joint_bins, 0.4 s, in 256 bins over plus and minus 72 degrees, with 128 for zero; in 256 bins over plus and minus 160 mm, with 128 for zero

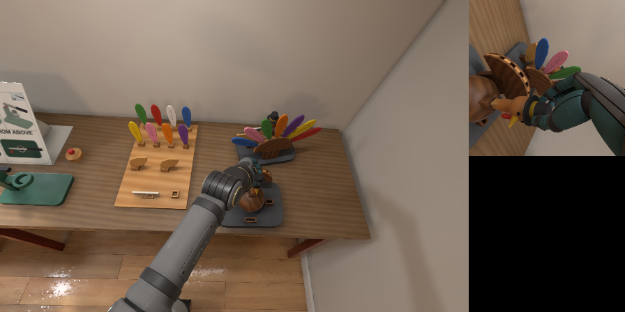R joints 68 53 51 58 -50 35 -33, 541 -453 225, 1 -56 -83, 100 1 1, 20, tips 12 24 106, 19 58 107, 3 57 106. Torso joints 576. Base. Camera 268 -360 770, 53 -5 -85, 1 -100 6

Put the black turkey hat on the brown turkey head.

128 128 127 129 128 127 129 17 128 128 128 128 128 128 128 128 128 128 128 128 128
